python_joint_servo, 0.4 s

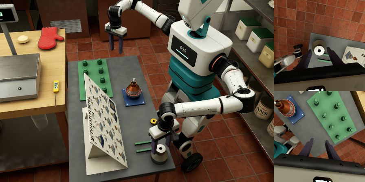R joints 126 69 -106 112 109 -102 17, 381 -338 1063, 0 0 -100, 45 -90 0, 54. L joints 117 49 -123 86 -71 81 -62, 512 335 969, 0 0 -100, 100 -2 0, 68. Torso joints 357. Base. Camera 967 785 1953, -40 -59 -70, -85 53 4
right.servo_j([2.202, 1.209, -1.847, 1.961, 1.897, -1.782, 0.294])
right.gripper.move(0.054)
left.servo_j([2.050, 0.862, -2.145, 1.496, -1.247, 1.410, -1.074])
left.gripper.move(0.068)
torso.move(0.357)
base.move(0.000, 0.000, 0.000)

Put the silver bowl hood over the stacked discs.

left.servo_j([2.015, 0.867, -2.151, 1.507, -1.268, 1.371, -1.066])
